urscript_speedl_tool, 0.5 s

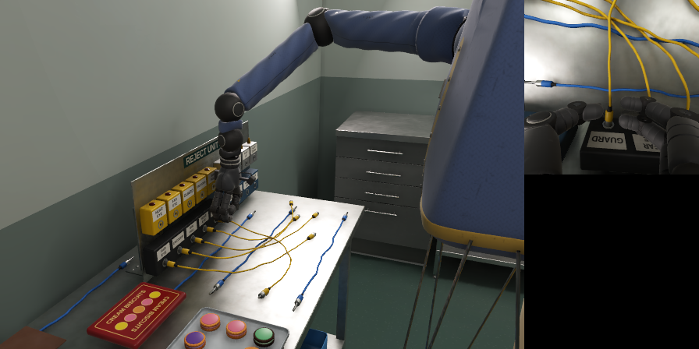R -123 617 1291, -8 100 3, -37 0 -93, 24, tips 0 -24 158, 15 22 160, -15 22 160. Base. Camera 689, -1 35 94, 100 2 0

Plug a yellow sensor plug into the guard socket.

speedl(in_tool([0.141, 0.072, -0.144, 0.00, -0.14, 0.02]), a=5)
rq_move(215)
set_thumb([0.000, 0.000, 0.000])
set_index([0.000, 0.000, 0.000])
set_middle([0.000, 0.000, 0.000])
set_base([0.000, 0.000, 0.002])
